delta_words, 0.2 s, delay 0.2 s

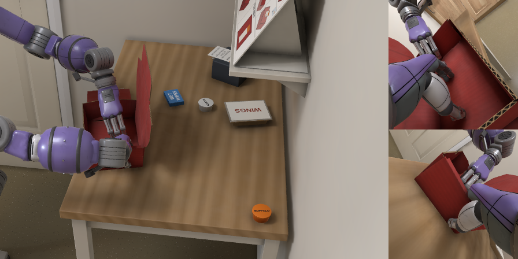R -143 1090 1190, 34 91 25, -31 -15 94, 6, tips 15 46 122, 21 67 124, 4 66 124, -12 65 120. L -199 1094 1348, 20 98 4, -22 1 98, 73, tips 14 -4 124, 21 -94 125, 4 -92 125, -12 -92 122. Base. Camera 1892, 3 63 78, 100 -4 0

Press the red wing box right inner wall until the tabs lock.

R up 3 near 4 tipnear 4 ccw 1 tipright 1 close 6t501523489i499482494m500494497r500494498 L down 15 away 4 tipaway 1 tipleft 1 open 5t503506500i501503501m500499500r500500500 B500500500
